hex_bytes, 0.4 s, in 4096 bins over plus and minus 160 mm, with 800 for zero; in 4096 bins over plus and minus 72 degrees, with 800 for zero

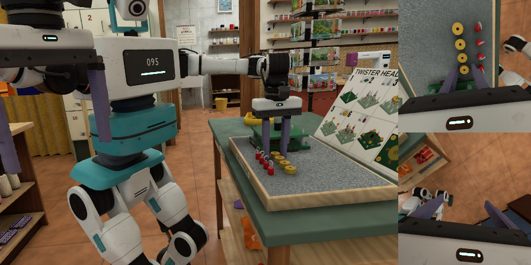R -208 115 361, 0 100 0, -57 0 -82, 128. L 210 284 715, 0 100 1, -100 0 -7, 41. Base. Camera 333, -2 28 96, 100 6 0

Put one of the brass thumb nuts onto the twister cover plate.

8008008008008008000008058007CD800800800FD9800800800
